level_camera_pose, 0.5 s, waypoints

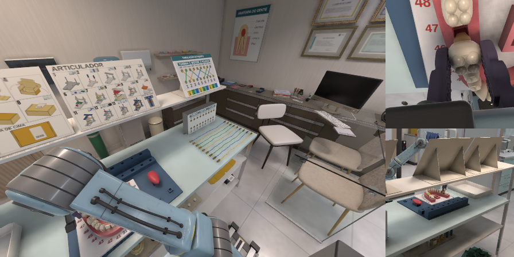R -474 603 248, 2 100 5, 57 -5 82, 28. Base. Camera 697, 0 56 83, 100 0 0
R381651312502600505557495582028 B500500500

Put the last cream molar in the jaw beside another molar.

R381652312502600505557495582000
